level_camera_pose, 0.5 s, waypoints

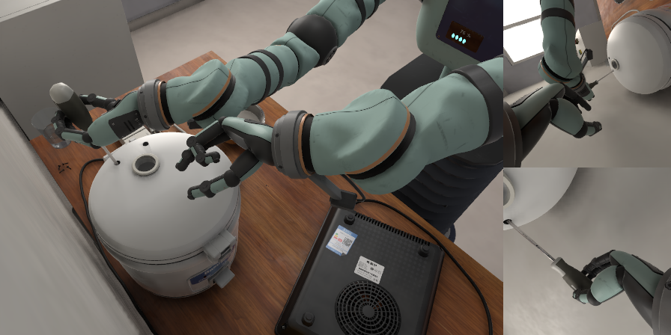R -243 385 381, -83 11 55, -54 14 -83, 23, tips 12 20 105, 20 55 105, 5 56 105. L -65 351 247, -81 47 -36, 41 0 -91, 15, tips 13 -20 104, 13 -59 105, 5 -37 62. Camera 778, 1 80 59, 100 -1 0
R439596345417511555446514417023t500500500i500500500m500500500 L484588312419547464541500409015t500500500i500500500m500500500

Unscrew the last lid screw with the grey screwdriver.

R440597346414511550451510414008t503518495i499490497m500493497
